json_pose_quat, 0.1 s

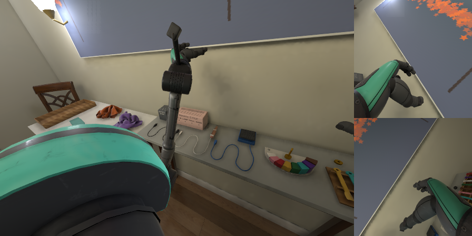R 465 24 1153, 51 85 16, 85 -52 4, 96, tips 15 -12 123, 21 106 124, 4 106 125, -13 107 122, -28 104 102. L 452 457 1264, 98 14 13, 16 -98 -14, 65, tips 15 -6 124, 24 -84 126, 6 -87 125, -10 -40 66, -21 -39 60. Base. Head 56 28. Camera 115 75 1301, 43 73 -54, 82 -57 -12
{"right": {"position": [0.465, 0.024, 1.153], "rotation": [0.361, -0.557, -0.332, -0.671], "gripper": 0.096, "thumb": [0.015, -0.012, 0.123], "index": [0.021, 0.106, 0.124], "middle": [0.004, 0.106, 0.125], "ring": [-0.013, 0.107, 0.122], "little": [-0.028, 0.104, 0.102]}, "left": {"position": [0.452, 0.457, 1.264], "rotation": [0.104, -0.660, -0.001, -0.744], "gripper": 0.065, "thumb": [0.015, -0.006, 0.124], "index": [0.024, -0.084, 0.126], "middle": [0.006, -0.087, 0.125], "ring": [-0.010, -0.040, 0.066], "little": [-0.021, -0.039, 0.060]}, "base": [0.000, 0.000, 0.000], "head": [0.969, 0.494]}

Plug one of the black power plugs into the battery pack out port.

{"left": {"position": [0.452, 0.457, 1.263], "gripper": 0.045, "thumb": [0.015, -0.018, 0.124], "index": [0.024, -0.073, 0.126], "middle": [0.006, -0.075, 0.125], "ring": [-0.010, -0.040, 0.067], "little": [-0.021, -0.039, 0.059]}}
